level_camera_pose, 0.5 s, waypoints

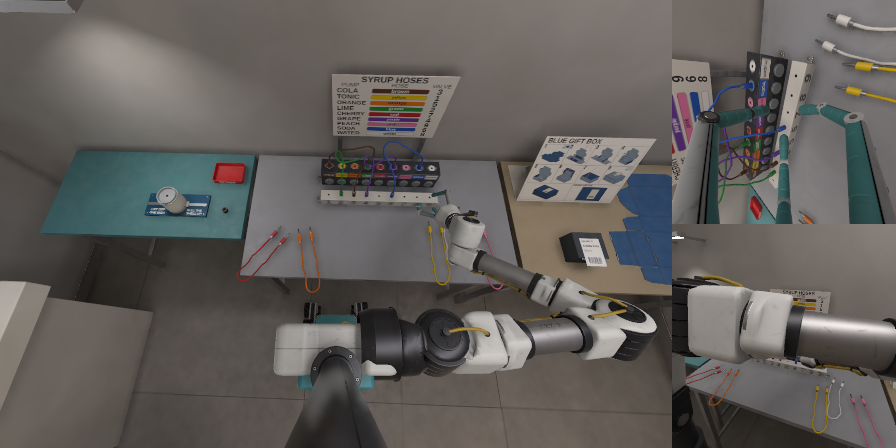R 356 984 483, -7 73 67, -36 61 -70, 51, tips 0 -32 200, 28 16 200, -28 16 199. Base. Head 0 68. Camera 1168, -1 93 37, 100 1 0
R589746371493573567464561430051t500500500i500500500m500500500 B500500500 E500500

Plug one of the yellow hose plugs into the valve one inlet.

R599773355495561579502579439052
